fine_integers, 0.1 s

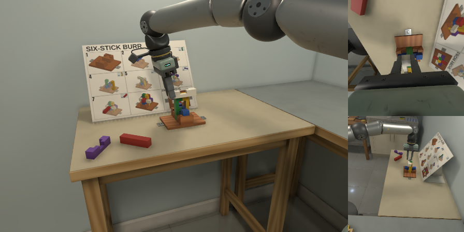R 720 226 116, 0 -21 -98, 100 0 0, 23. Camera -19 448 335, 89 -28 -37, -31 -95 -3
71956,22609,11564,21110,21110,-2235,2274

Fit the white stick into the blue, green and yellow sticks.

71957,22608,11065,21116,21111,-2241,1280
